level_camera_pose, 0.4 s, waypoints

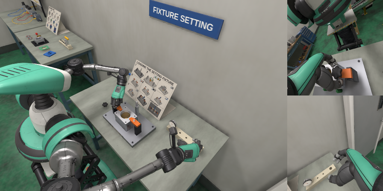R 203 676 412, 10 64 76, 99 -1 -12, 44, tips 15 17 124, 24 76 125, 7 77 125, -10 40 66, -21 39 59. L -178 812 789, 0 100 1, 38 -1 92, 50, tips 15 -15 124, 23 -79 126, 6 -79 125, -10 -40 65, -21 -39 58. Base. Camera 963, 0 68 73, 100 0 0
R551669353510564576599499488044t500500500i500500500m500500500r500500500l500500500 L455703447500600501538499592050t500500500i500500500m500500500r500500500l500500500 B500500500

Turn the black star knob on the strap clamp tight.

R550669353510564576599499488045 L455703448500600501452499587050i500500499r500500501l500500502
